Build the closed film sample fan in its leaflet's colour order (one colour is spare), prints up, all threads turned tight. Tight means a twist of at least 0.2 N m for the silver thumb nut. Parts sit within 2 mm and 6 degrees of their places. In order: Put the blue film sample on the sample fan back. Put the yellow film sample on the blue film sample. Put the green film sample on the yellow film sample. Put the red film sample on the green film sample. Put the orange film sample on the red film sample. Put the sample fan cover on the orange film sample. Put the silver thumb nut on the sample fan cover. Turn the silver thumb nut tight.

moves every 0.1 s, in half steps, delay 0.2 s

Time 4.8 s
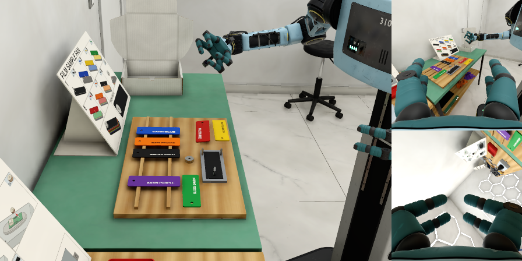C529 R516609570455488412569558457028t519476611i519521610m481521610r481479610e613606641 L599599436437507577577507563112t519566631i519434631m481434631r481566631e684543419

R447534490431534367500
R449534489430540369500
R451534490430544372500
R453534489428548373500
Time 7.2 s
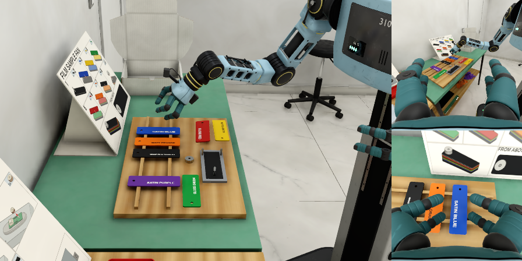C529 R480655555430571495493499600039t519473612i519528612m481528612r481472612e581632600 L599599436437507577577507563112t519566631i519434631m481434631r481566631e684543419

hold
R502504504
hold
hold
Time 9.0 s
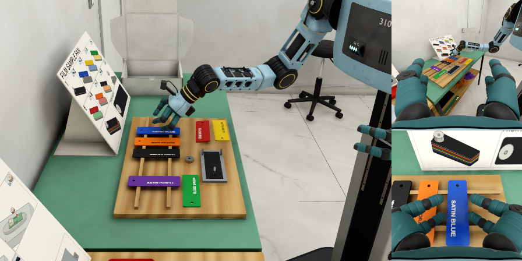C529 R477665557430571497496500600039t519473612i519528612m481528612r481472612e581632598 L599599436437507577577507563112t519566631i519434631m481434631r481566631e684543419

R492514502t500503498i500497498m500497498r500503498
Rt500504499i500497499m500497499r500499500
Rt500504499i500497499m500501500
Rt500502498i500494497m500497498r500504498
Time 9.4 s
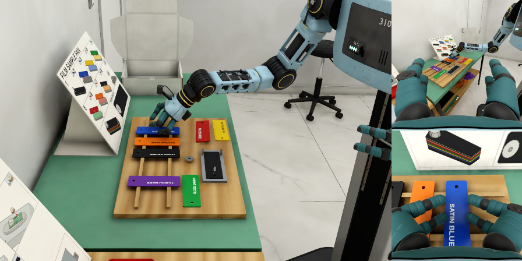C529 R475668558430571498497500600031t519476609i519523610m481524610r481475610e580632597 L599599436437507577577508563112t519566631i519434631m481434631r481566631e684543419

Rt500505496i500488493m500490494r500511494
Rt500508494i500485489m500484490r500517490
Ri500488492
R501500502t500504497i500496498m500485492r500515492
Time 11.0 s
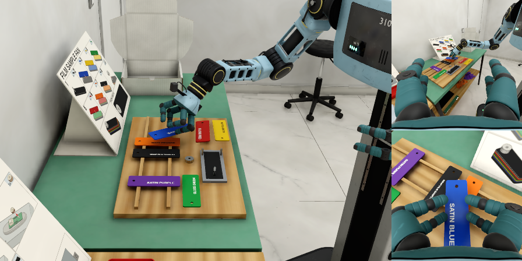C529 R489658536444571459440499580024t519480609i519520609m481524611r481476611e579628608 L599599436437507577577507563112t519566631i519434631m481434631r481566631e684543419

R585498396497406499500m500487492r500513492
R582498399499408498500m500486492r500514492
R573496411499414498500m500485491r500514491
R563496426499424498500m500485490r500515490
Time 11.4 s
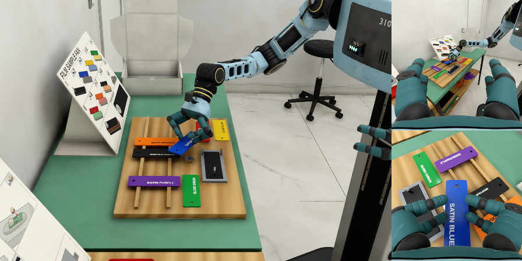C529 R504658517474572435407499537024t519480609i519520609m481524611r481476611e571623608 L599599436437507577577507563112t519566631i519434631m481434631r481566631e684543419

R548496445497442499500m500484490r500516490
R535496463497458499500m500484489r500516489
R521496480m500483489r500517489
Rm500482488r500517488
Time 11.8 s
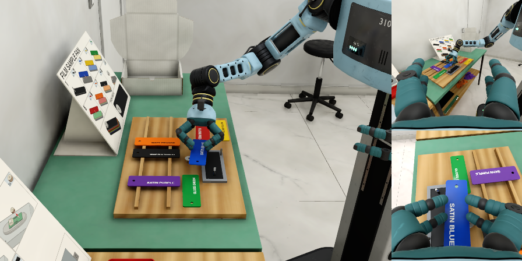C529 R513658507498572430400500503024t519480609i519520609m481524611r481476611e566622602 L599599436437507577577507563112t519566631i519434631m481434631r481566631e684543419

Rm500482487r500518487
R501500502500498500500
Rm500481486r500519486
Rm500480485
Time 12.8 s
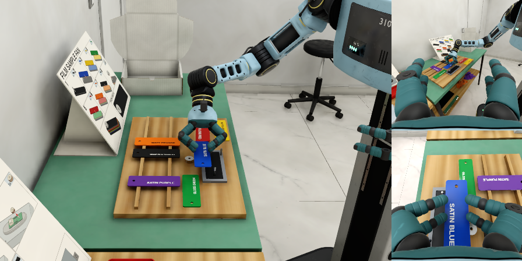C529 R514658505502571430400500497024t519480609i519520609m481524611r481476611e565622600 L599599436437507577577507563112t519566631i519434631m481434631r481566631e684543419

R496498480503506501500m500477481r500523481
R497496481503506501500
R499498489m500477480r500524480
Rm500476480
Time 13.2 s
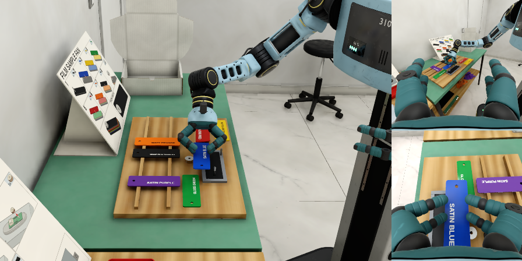C529 R513658502499573431400500501024t519480609i519520609m481524611r481476611e564622598 L599599436437507577577507563112t519566631i519434631m481434631r481566631e684543419

hold
Rr500525480
Rm500475479r500525479
hold
R501498502m500474479r500526479
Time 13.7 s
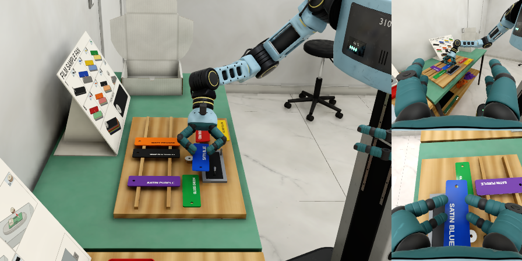C529 R513658501498573432400499502024t519480609i519520609m481524611r481476611e564622597 L599599436437507577577507563112t519566631i519434631m481434631r481566631e684543419

R499498498
R497498495m500474478r500527478
R494500489m500473478
R494500485500498500500
R494500485
R496498488
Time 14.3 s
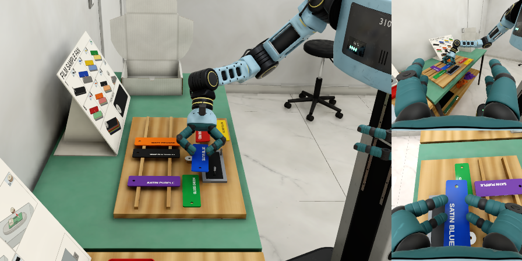C529 R512658499498573432400499502024t519480609i519520609m481524611r481476611e563622595 L599599436437507577577507563112t519566631i519434631m481434631r481566631e684543419

R496498493
hold
hold
hold
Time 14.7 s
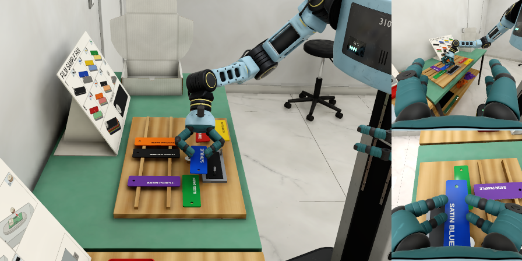C529 R511658497499573432400499501024t519480609i519520609m481524611r481476611e562622593 L599599436437507577577507563112t519566631i519434631m481434631r481566631e684543419

R498500501
R496500497
R492500493
R488498490
R488498490
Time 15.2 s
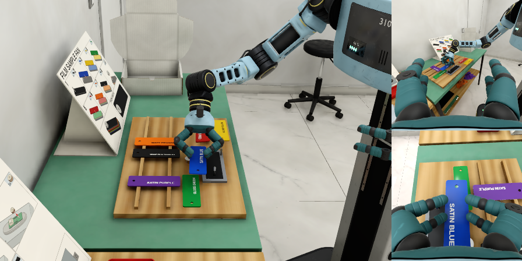C529 R511658497499573432400500501024t519480609i519520609m481524611r481476611e562622592 L599599436437507577577507563112t519566631i519434631m481434631r481566631e684543419

R489498492
hold
hold
hold
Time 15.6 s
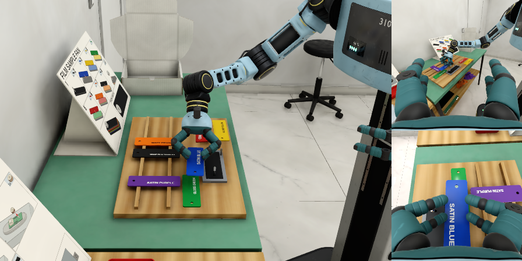C529 R509658495499573432400500501024t519480609i519520609m481524611r481476611e561621590 L599599436437507577577507563112t519566631i519434631m481434631r481566631e684543419

hold
R506498515500498500500
R513498529
R524500549500496500500
R530500561498494501500
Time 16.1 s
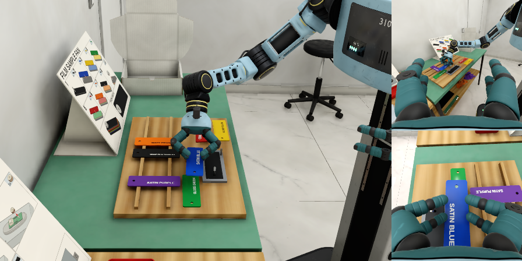C529 R509658496499573432400499501024t519480609i519520609m481524611r481476611e561621591 L599599436437507577577507563112t519566631i519434631m481434631r481566631e684543419

R530500561498494501500
R526498554498494501500
R517500536500496500500
hold
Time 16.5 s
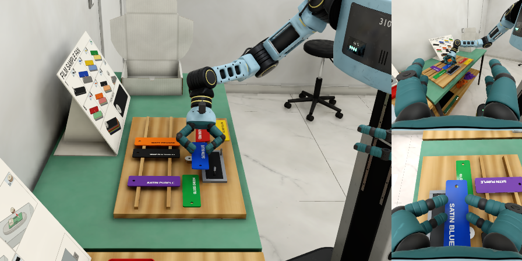C529 R513658504500573431400499498024t519480609i519520609m481524611r481476611e564622598 L599599436437507577577507563112t519566631i519434631m481434631r481566631e684543419

R505500509
hold
hold
hold
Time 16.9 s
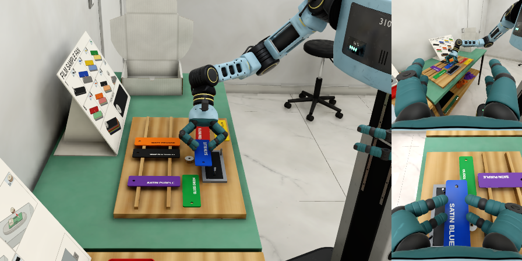C529 R514658507501573432400499497024t519480609i519520609m481524611r481476611e565622602 L599599436437507577577507563112t519566631i519434631m481434631r481566631e684543419

R510498502
R519500501
R530504502
R540506503
R540510503
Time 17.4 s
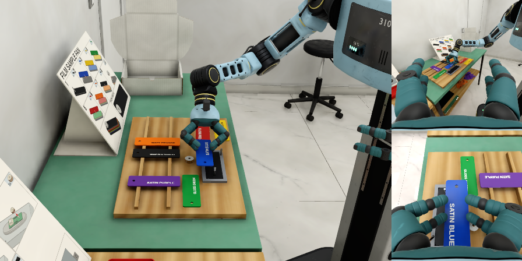C529 R517658507501573432400499497024t519480609i519520609m481524611r481476611e566622603 L599599436437507577577507563112t519566631i519434631m481434631r481566631e684543419

R534512504
R522512504
R513512502
R505514502
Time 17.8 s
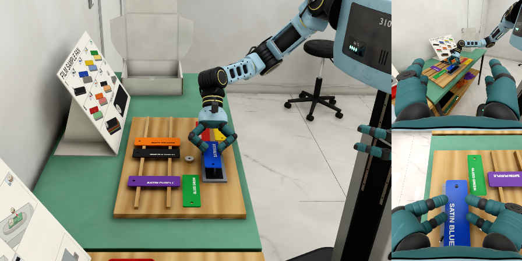C529 R522660507501573432400499497024t519480609i519520609m481524611r481476611e569623605 L599599436437507577577507563112t519566631i519434631m481434631r481566631e684543419

R503516501
R501518502
R501518502
R501516502
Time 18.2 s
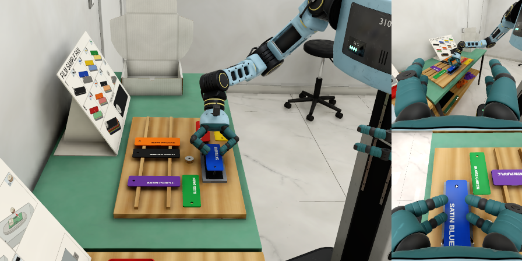C529 R523662507501573432400499497024t519480609i519520609m481524611r481476611e569624605 L599599436437507577577507563112t519566631i519434631m481434631r481566631e684543419

R501512502
hold
hold
hold
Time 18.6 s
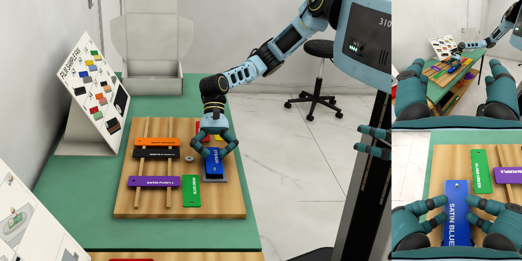C529 R523665507501573432400499497024t519480609i519520609m481524611r481476611e570624605 L599599436437507577577507563112t519566631i519434631m481434631r481566631e684543419

R502500504
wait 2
R501500502t500498500i500503500m500474478r500526478
R501502502t500486508i500515508m500480493r500520493
R501506502i500516510m500482498r500518498
R501510502t500488507m500483500r500517500
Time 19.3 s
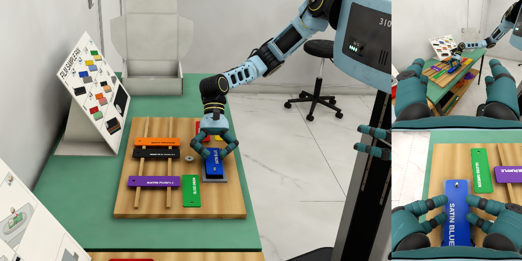C529 R523665507501573432400499497031t519476611i519523611m481524611r481476611e570624605 L599599436437507577577507563112t519566631i519434631m481434631r481566631e684543419

R501514502t500494504m500486500r500515500
R502514499m500488499r500512499
R502512499m500491498r500509498
Rm500493498r500507498
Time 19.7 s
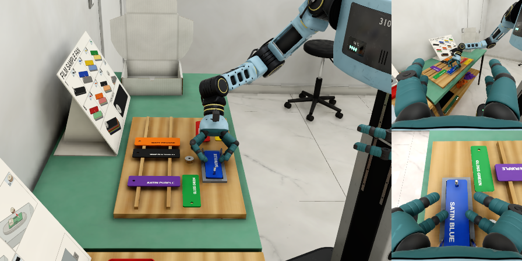C529 R522667508501573432400499497056t519464619i519536619m481523618r481477618e570624605 L599599436437507577577508563112t519566631i519434631m481434631r481566631e684543419

R502510499m500496498r500504499
R503508501m500498499r500501499
R502506504m500500499r500499500
R501502506m500503500r500496501
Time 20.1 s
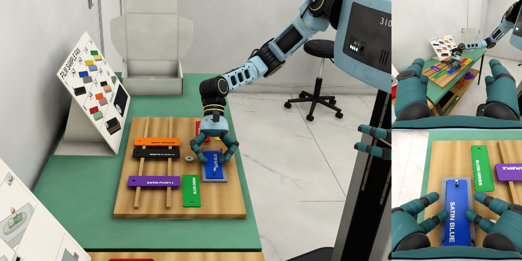C529 R523667508501573432400499497056t519464619i519536619m481524618r481477618e570624604 L600599436437507577577508563112t519566631i519434631m481434631r481566631e684543419

Rm500505500r500494501
R502500508m500508501r500491502
Rm500509501r500489502
Rm500508501r500489502
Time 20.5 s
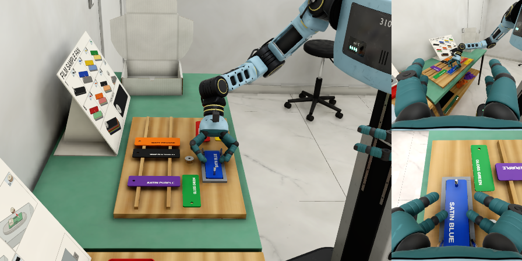C529 R522667508501573432400499497056t519464619i519536619m481528618r481474618e570624605 L599599436437507577577507563112t519566631i519434631m481434631r481566631e684543419

Rm500506501r500490501
Rr500491501
Rr500496500
R501498502r500500499
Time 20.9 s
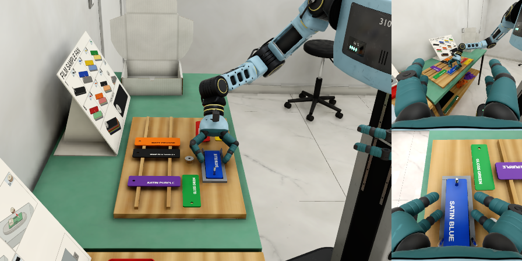C529 R523667509501573432400499497056t519464619i519536619m481535619r481464619e571624605 L599599436437507577577507563112t519566631i519434631m481434631r481566631e684543419

R501486502r500501500
R502474504t500507494i500493494m500493494r500509494
R504458516507500501500
R506450537514500501500t500507494i500493494m500494494r500508494
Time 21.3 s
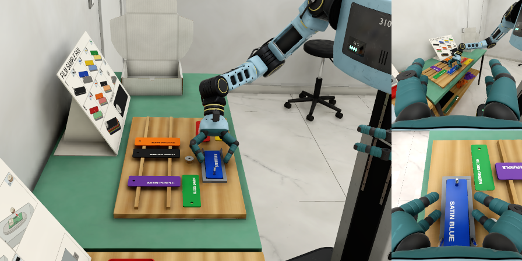C529 R523666509501573432400499497056t519464619i519536619m481536619r481463619e571624605 L599599436437507577577507563112t519566631i519434631m481434631r481566631e684543419

R512456573530500500500t500501500i500499500m500500499r500501500
R518472610543500500500t500505498i500493498m500494498r500507498
R522488644556500499500t500501500i500499500m500499500r500501500
R527500665564498500500t500505498i500493497m500492497r500507497
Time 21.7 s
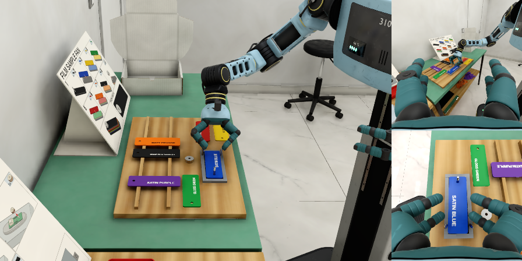C529 R524659517501581441400499497041t519471614i519529614m481529614r481471614e569620612 L599599436437507577577507563112t519566631i519434631m481434631r481566631e684543419

R526510676566498501500t500507496i500488494m500488494r500512494
R527518678566498501500t500510495i500485492m500485492r500515492
R526530668564498500500t500496500i500505500m500505500r500495500
R522540647558498499500t500493502m500510503r500490503
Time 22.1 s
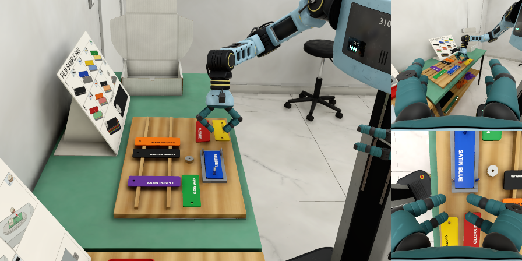C529 R528660543500595470400499496022t519479610i519517609m481518609r481482609e569610625 L599599436437507577577507563112t519566631i519434631m481434631r481566631e684543419

R517544609545500499500
R512538573531500499500
R507526539
hold
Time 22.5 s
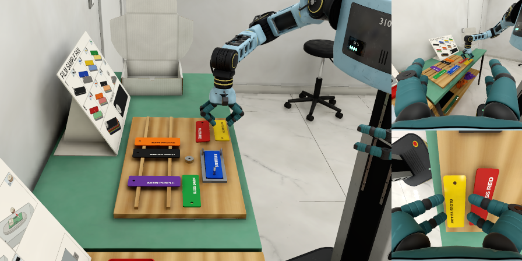C529 R530667563500600496400500496038t519473611i519527611m481527611r481473612e570604630 L599599436437507577577507563112t519566631i519434631m481434631r481566631e684543419

R502506508504500500500
hold
hold
hold
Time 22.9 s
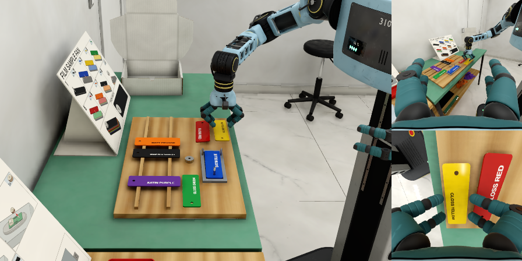C529 R531668565500600500400500496038t519473612i519527611m481527612r481473612e570604630 L599599436437507577577507563112t519566631i519434631m481434631r481566631e684543419

R502506504
R502512504
R501522506
R501528506
R499530507
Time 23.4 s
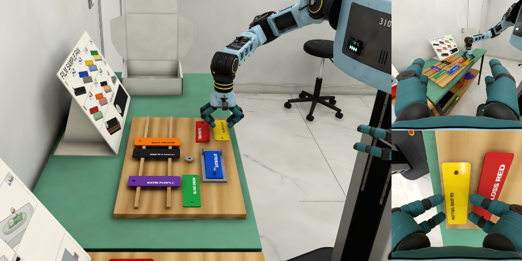C529 R531670566500600500400500496038t519473612i519527611m481527612r481473612e570604630 L599599436437507577577507563112t519566631i519434631m481434631r481566631e684543419

R501526506t500503498i500497498m500497498r500503498
R500518504r500507497
R501512502t500503498i500497498m500497498r500503498
R501506502t500503499i500497499m500497499r500502499
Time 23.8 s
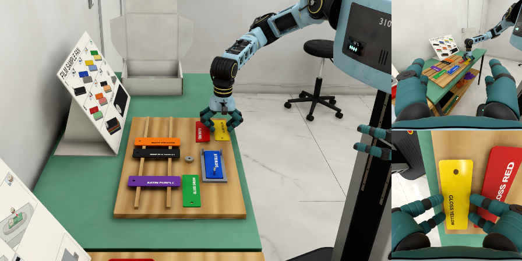C529 R530674566500600500400500496036t519474611i519526611m481526611r481474611e571605630 L599599436437507577577507563112t519566631i519434631m481434631r481566631e684543419

Rt500504499i500496499m500496499r500498500
Rt500502499i500497499m500497499r500504498
Rt500507496i500489494m500489494r500512494
Rt500512492i500483489m500482489r500518488
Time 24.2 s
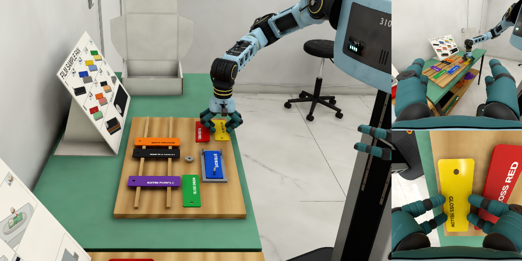C529 R530675566500600500400500496033t519476609i519524610m481525610r481476609e571606630 L599599436437507577577507563112t519566631i519434631m481434631r481566631e684543419

Rt500514491i500480487m500480487r500520486
R501502502
R501492497t500513491
R501476488
R502456461
R502440427
R503442387
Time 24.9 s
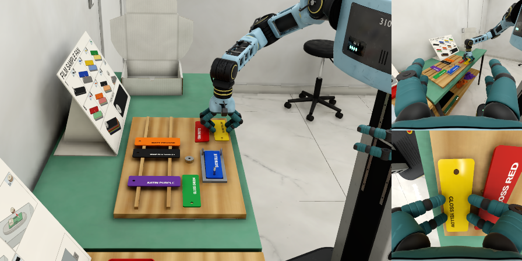C529 R530674566500600500400500496032t519476609i519524610m481525610r481476609e571606630 L599599436437507577577507563112t519566631i519434631m481434631r481566631e684543419

R502452354
R501470332
R501482323e451546340
R502490325
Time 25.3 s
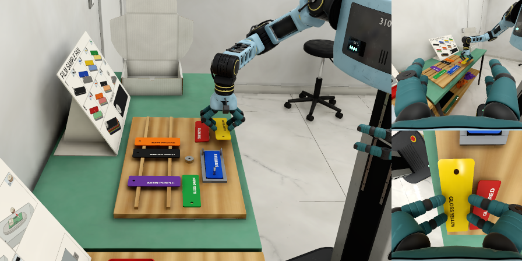C529 R530665548500600500400500496032t519476609i519525610m481525610r481476609e564615613 L599599436437507577577508563112t519566631i519434631m481434631r481566631e684543419

R502494338
R503496369
R503498408
R501500447
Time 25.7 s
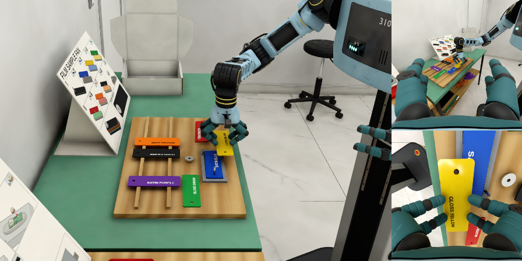C529 R530664525501600501400501496032t519476609i519525610m481525610r481476609e559618595 L599599436437507577577507563112t519566631i519434631m481434631r481566631e684543419

R501500477
hold
hold
hold
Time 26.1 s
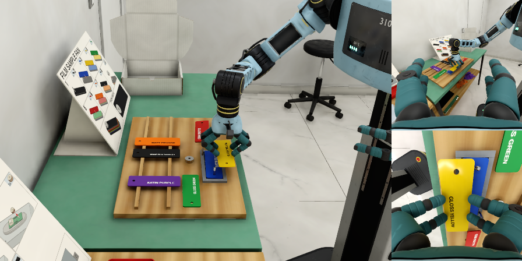C529 R530663512500600500400500496032t519476609i519525610m481525610r481476609e558619583 L599599436437507577577507563112t519566631i519434631m481434631r481566631e684542419

hold
R492500502
R483500502498502501500
R471502502
R464504501
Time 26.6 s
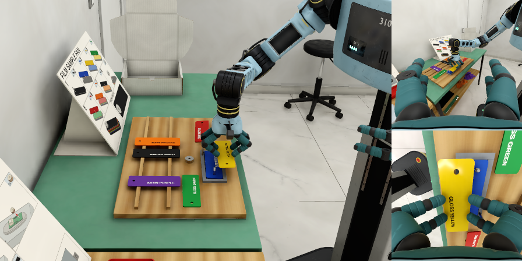C529 R530664512500600500400500496032t519476609i519525610m481525610r481476609e558618583 L599599436437507577577507563112t519566631i519434631m481434631r481566631e684543419

R464506501499502503500
R469506501499502503500
R480506501
R490508503
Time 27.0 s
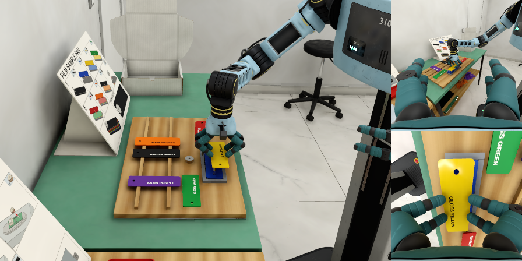C529 R525664512500600500400500497032t519476609i519525610m481525610r481476609e556617581 L599599436437507577577507563112t519566631i519434631m481434631r481566631e684543419

R496510502
R499514503
R500516504
R502518504
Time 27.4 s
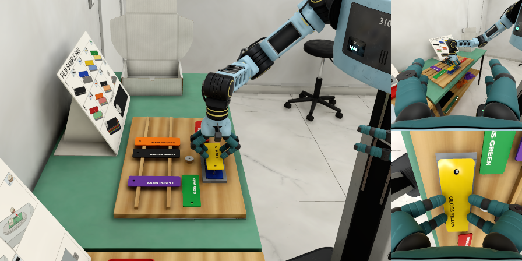C529 R523666512499600499400499497032t519476609i519525610m481525610r481476609e556617581 L599599436437507577577507563112t519566631i519434631m481434631r481566631e684543419

R502516504
R501512502
hold
hold
